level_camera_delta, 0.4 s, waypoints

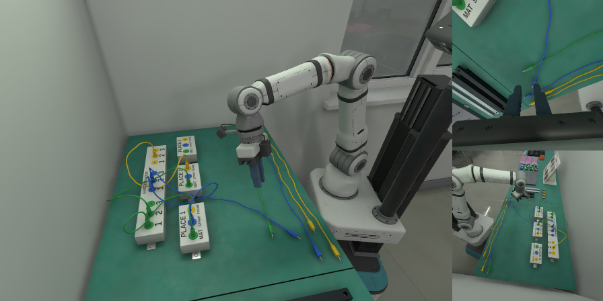R 84 457 488, 19 94 -27, 42 17 89, 20. Base. Camera 1424, -1 59 81, 100 1 0

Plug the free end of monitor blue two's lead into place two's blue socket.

R582564454490516465500
